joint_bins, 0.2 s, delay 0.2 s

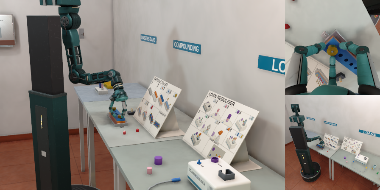R joints 75 0 102 -22 -69 -145, 133 -357 66, 0 0 -100, 32 95 0, 44, tips 0 -30 152, 26 15 152, -26 15 152. Torso joints 830. Base. Camera -1305 -1664 655, 76 60 -23, 62 -78 0

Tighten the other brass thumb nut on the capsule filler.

128 128 128 128 128 128 36 128 134 128 123 126 128 133 125 128 128 128 128 128
